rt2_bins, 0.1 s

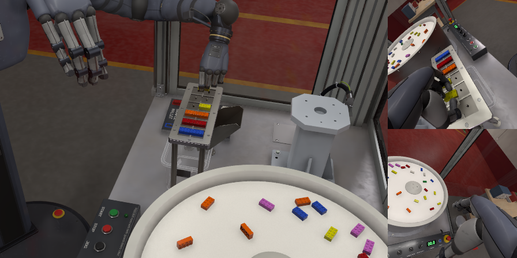R 611 -11 1380, 0 0 -100, 100 0 0, 96, tips 15 -12 123, 21 106 124, 4 106 125, -13 107 122, -28 104 102. L 384 498 999, -8 -6 -99, -60 80 0, 7, tips 18 -32 105, 18 -64 106, 7 -44 69, -10 -41 61, -21 -40 55. Base. Camera 1146 -297 1721, -55 56 -62, 68 73 6

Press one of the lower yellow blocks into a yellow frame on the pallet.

0 128 128 128 128 128 128 0 128 128 128 128 128 128 128 128 128 128 128 128 128 128 128 128 128 127 127 129 129 236 128 128 128 128 128 128 128 128 128 128 128 128 128 128 128 128 128 128
